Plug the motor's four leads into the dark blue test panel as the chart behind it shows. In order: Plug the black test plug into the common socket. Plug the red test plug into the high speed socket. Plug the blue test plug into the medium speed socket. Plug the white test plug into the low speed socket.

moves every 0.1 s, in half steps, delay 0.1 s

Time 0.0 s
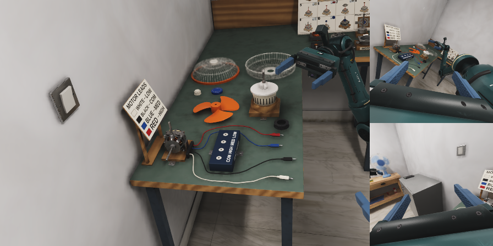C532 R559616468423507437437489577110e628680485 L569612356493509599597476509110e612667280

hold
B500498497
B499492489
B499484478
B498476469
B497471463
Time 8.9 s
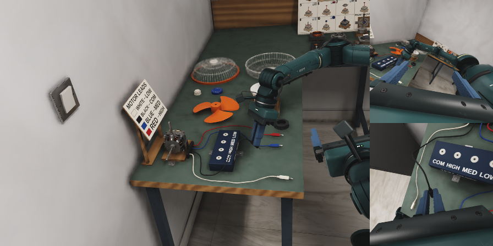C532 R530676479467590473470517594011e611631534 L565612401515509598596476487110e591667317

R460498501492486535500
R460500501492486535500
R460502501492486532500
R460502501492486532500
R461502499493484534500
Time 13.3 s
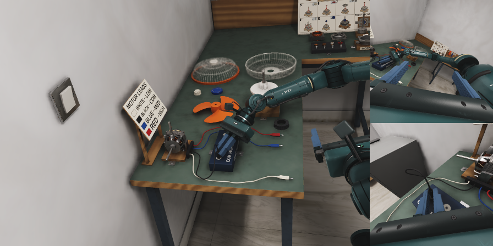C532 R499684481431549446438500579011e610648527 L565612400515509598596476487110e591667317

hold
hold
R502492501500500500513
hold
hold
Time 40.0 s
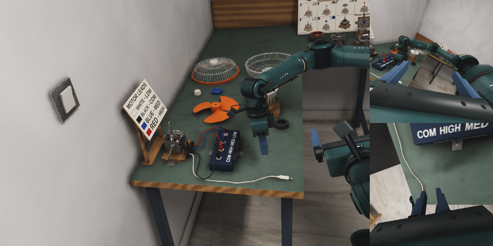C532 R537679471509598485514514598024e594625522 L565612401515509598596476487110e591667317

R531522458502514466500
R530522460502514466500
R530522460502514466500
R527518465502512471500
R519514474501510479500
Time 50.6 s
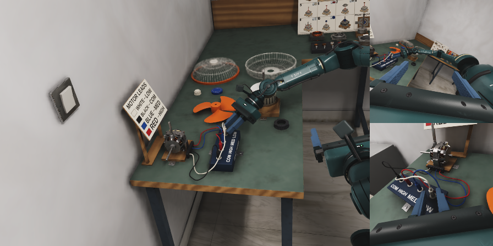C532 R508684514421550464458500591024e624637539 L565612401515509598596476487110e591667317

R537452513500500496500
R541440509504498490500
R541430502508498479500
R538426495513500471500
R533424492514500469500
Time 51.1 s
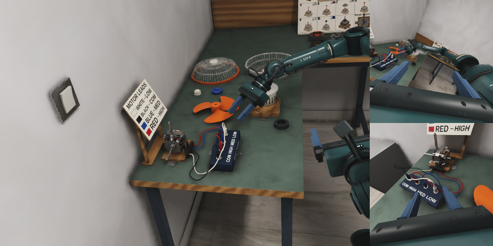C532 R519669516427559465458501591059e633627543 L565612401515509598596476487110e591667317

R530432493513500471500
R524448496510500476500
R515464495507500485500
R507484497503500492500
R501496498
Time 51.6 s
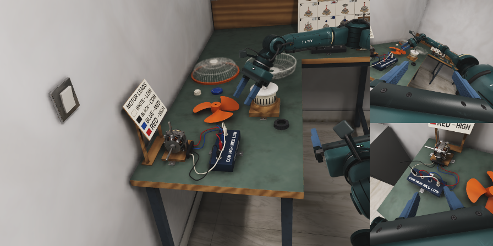C532 R525654515441576473458500591060e632621543 L565612401515509598596476487110e591667317

hold
hold
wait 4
R499502497
hold
R500500500
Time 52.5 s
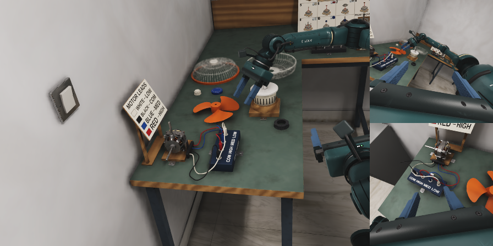C532 R525654515441576473458500591060e631620543 L565612401515509598596476487110e591667317

hold
hold
R500500500
hold
hold
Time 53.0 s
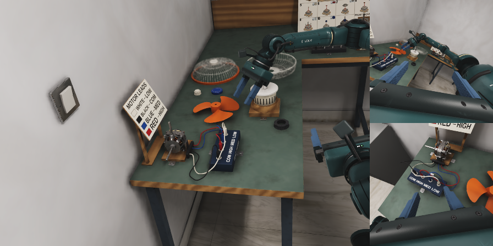C532 R525654515441576473458500591060e631620543 L565612401515509598596476487110e591667317

hold
hold
hold
hold
hold
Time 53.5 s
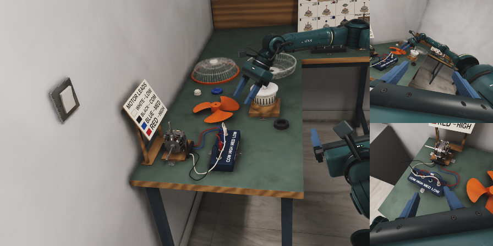C532 R525654515441576473458500591060e631620543 L565612401515509598596476487110e591667317

done
